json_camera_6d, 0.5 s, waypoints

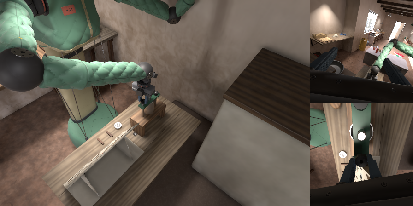R -65 -15 1075, -7 65 76, 89 39 -25, 28. L 279 -630 858, -22 78 -59, -97 -20 10, 110. Camera 1084, 6 -65 -76
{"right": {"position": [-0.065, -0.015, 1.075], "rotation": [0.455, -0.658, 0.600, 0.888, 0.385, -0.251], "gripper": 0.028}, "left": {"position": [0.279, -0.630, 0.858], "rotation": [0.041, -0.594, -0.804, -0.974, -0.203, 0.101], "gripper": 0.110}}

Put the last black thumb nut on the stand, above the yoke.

{"right": {"position": [-0.065, -0.010, 1.081], "rotation": [0.455, -0.658, 0.601, 0.888, 0.385, -0.251], "gripper": 0.000}, "left": {"position": [0.279, -0.630, 0.858], "rotation": [0.042, -0.594, -0.803, -0.974, -0.204, 0.101], "gripper": 0.110}}
